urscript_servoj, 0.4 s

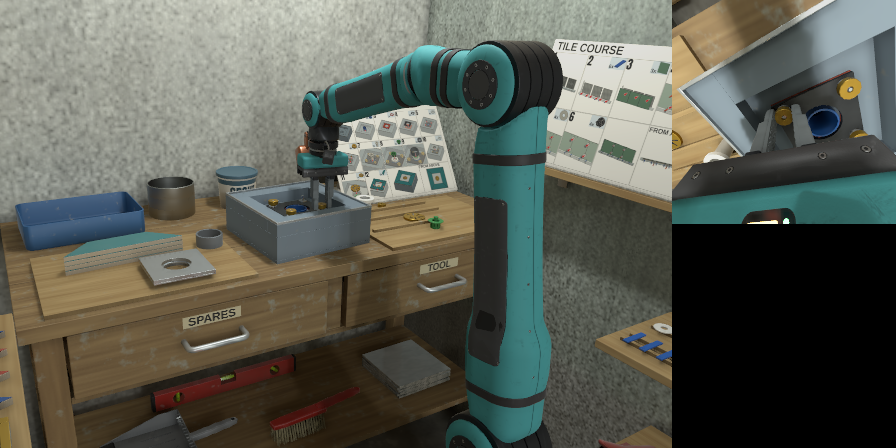R joints 1 3 104 0 73 8, 677 -14 88, 0 0 -100, 17 99 0, 22. Camera -466 682 517, 79 -51 -34, -53 -85 3
servoj([0.0236, 0.0540, 1.8131, 0.0026, 1.2757, 0.1462])
rq_move(204)

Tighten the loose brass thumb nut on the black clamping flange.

servoj([0.0213, 0.0520, 1.8157, -0.0021, 1.2661, 1.1767])
rq_move(224)
